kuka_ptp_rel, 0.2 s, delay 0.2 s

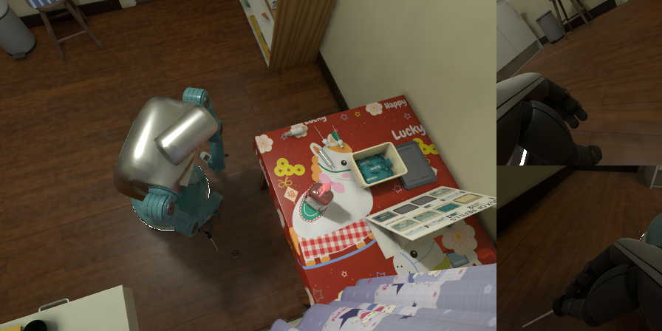R joints 37 4 -80 55 13 -100 -120, 299 -199 274, 38 -52 -77, -88 -46 -13, 4, tips 16 36 124, 21 54 126, 4 55 125. L joints 35 12 -90 39 50 -71 -145, 150 275 190, -10 26 -96, 93 -32 -18, 36, tips 15 -21 124, 21 -72 126, 4 -72 125. Torso joints 20. Base. Camera 542 -464 2061, -6 37 -93, 97 23 3

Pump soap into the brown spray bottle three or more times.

R: GRIP(0.0)
SET_base({forward -2.1, left 3.9, turn_left -2.49})
